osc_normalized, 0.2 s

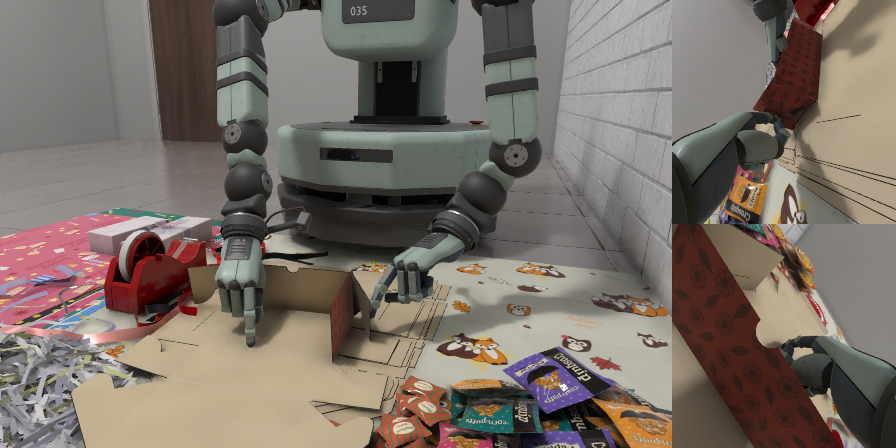R 563 -53 10, 4 1 -100, 95 32 4, 0, tips 28 66 80, 26 90 103, 5 34 54, -8 32 49. L 499 156 28, 31 -1 -95, -73 64 -24, 0, tips 27 -65 79, 24 -95 101, 4 -34 54, -8 -31 49. Camera 1062 260 307, -91 -33 -26, -35 94 0

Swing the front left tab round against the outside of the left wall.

[0.000, 0.001, 0.006, 0.000, 0.000, 0.000, 1.00, 0.000, 0.000, 0.000, -0.005, 0.009, 0.000, 0.000, 0.000, 0.000, 0.000, 0.000, 0.000, 0.008, -0.021, 0.001, 0.000, 0.000, 0.000, 1.00, 0.000, 0.000, 0.000, 0.003, 0.007, 0.001, 0.000, 0.000, 0.000, 0.000, 0.000, 0.000]
